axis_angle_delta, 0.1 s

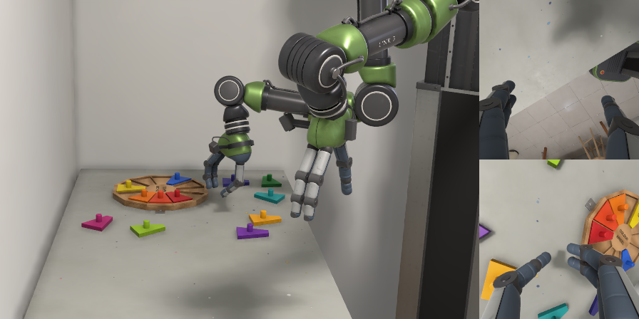R 236 -490 74, 8 -33 -94, -11 -94 32, 24, tips 0 -21 146, 12 20 147, -12 20 147. L 682 29 276, 0 0 -100, -100 0 0, 126, tips 0 75 145, 12 -74 147, -12 -74 147. Base. Camera 1763 577 680, -80 -53 -28, -56 83 3

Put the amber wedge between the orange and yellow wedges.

right position: -1.3 4.8 0.0; rotation: 0.35 -0.10 -0.93 30.4; gripper: 2.4; thumb: 0.0 0.0 0.0; index: 0.0 0.0 0.0; middle: 0.0 0.0 0.0
left position: 0.0 0.0 0.0
base: 0.0 0.0 0.0
